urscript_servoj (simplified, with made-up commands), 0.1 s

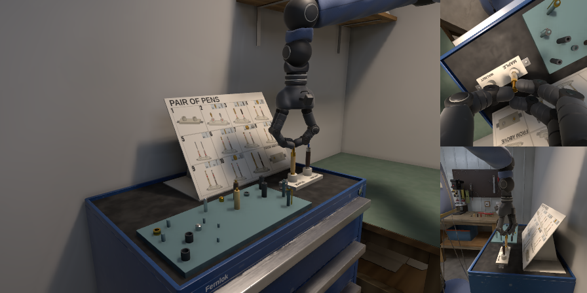R joints 112 56 -118 120 -76 5 104, 645 -350 118, 0 0 -100, 67 74 0, 0, tips 0 -10 159, 15 13 161, -15 4 157. Torso joints 820. Base. Camera 304 400 312, 62 -75 -23, -77 -63 -2
servoj([1.9634, 0.9713, -2.0658, 2.0963, -1.3228, 0.0945, 1.8227])
rq_move(255)
set_thumb([0.000, -0.010, 0.159])
set_index([0.015, 0.013, 0.161])
set_middle([-0.015, 0.004, 0.157])
set_torso([0.820])
set_base([0.000, 0.000, 0.0000])

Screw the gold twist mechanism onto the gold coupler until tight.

servoj([1.9495, 0.9788, -2.0478, 2.0971, -1.3357, 0.0923, 2.2288])
set_thumb([0.000, -0.003, 0.154])
set_index([0.015, 0.003, 0.155])
set_middle([-0.015, 0.003, 0.156])
set_base([0.000, 0.000, 0.0001])
